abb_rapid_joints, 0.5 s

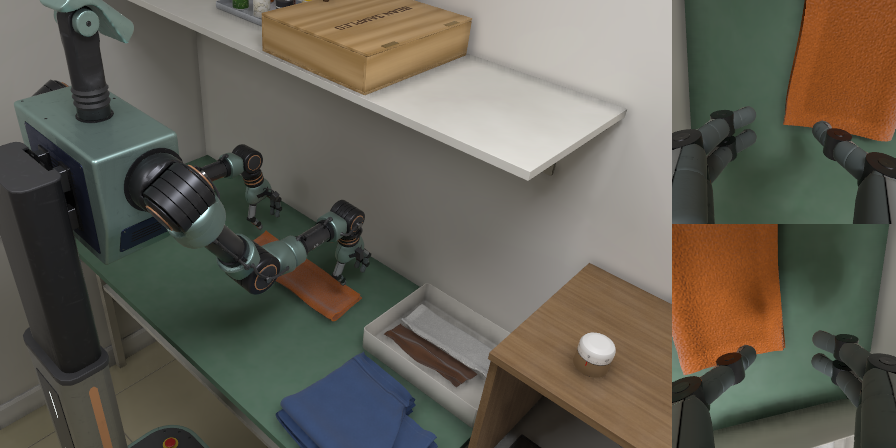R joints 28 -5 64 0 -78 1, 619 -178 90, 24 8 -97, 97 0 24, 50, tips 0 -34 145, 12 33 147, -12 33 146. L joints 29 -4 62 1 -76 7, 623 190 83, 24 -7 -97, -97 -11 -23, 51, tips 0 35 146, 12 -33 147, -12 -33 147. Torso joints 838. Base. Camera -430 -1092 1243, 60 56 -58, 70 -71 4
T_ROB_R: MoveAbsJ [27.6,-4.8,64.1,-0.1,-77.7,1.4], vmax, fine, tool0;
T_ROB_R: g_MoveTo 50.3;
T_ROB_R: Set_thumb [0.0,-34.1,145.2];
T_ROB_R: Set_index [11.5,33.4,146.6];
T_ROB_R: Set_middle [-11.5,33.1,146.4];
T_ROB_L: MoveAbsJ [28.6,-3.6,61.5,0.6,-76.2,7.1], vmax, fine, tool0;
T_ROB_L: g_MoveTo 50.8;
T_ROB_L: Set_thumb [0.0,34.8,145.7];
T_ROB_L: Set_index [11.5,-33.1,146.9];
T_ROB_L: Set_middle [-11.5,-33.2,146.8];
Set_torso [838.4];
Set_base [0.0,0.0,0.0];

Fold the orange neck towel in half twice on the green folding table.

T_ROB_R: MoveAbsJ [26.4,-5.4,68.7,-1.1,-82.3,2.8], vmax, fine, tool0;
T_ROB_R: g_MoveTo 50.2;
T_ROB_R: Set_thumb [0.0,-34.3,145.2];
T_ROB_R: Set_index [11.5,33.3,146.6];
T_ROB_R: Set_middle [-11.5,34.2,146.2];
T_ROB_L: MoveAbsJ [27.7,-4.3,62.5,-1.6,-78.2,27.8], vmax, fine, tool0;
T_ROB_L: g_MoveTo 51.3;
T_ROB_L: Set_thumb [0.0,35.4,145.2];
T_ROB_L: Set_index [11.5,-33.5,146.9];
T_ROB_L: Set_middle [-11.5,-33.2,146.7];
